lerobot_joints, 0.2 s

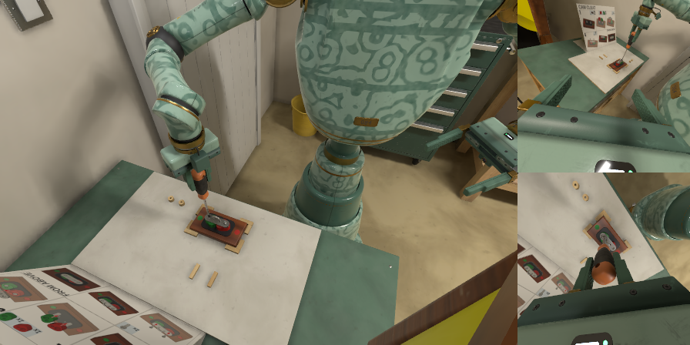R joints 15 64 -21 116 104 -119 24, 349 -388 225, -2 -1 -100, -75 67 0, 33. L joints -19 46 -2 138 101 -58 152, 302 144 306, 34 -86 -39, -92 -38 5, 110. Torso joints 456. Base. Camera 725 -185 709, -65 -11 -75, -15 99 -1
{"right_j1.pos": 15.4, "right_j2.pos": 63.9, "right_j3.pos": -21.1, "right_j4.pos": 115.7, "right_j5.pos": 104.4, "right_j6.pos": -118.9, "right_j7.pos": 24.2, "right_grip.pos": 30, "left_j1.pos": -18.7, "left_j2.pos": 45.8, "left_j3.pos": -1.6, "left_j4.pos": 138.0, "left_j5.pos": 101.2, "left_j6.pos": -57.7, "left_j7.pos": 151.8, "left_grip.pos": 100, "t1.pos": 456.2, "forward.pos": 0.0, "left.pos": 0.0, "turn_left.pos": 0.0}

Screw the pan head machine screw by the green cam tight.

{"right_j1.pos": 16.2, "right_j2.pos": 64.8, "right_j3.pos": -22.8, "right_j4.pos": 115.1, "right_j5.pos": 103.5, "right_j6.pos": -116.0, "right_j7.pos": 52.7, "right_grip.pos": 22, "left_j1.pos": -18.5, "left_j2.pos": 45.8, "left_j3.pos": -1.7, "left_j4.pos": 137.9, "left_j5.pos": 101.0, "left_j6.pos": -57.8, "left_j7.pos": 152.0, "left_grip.pos": 100, "t1.pos": 456.3, "forward.pos": 0.0, "left.pos": 0.0, "turn_left.pos": 0.0}
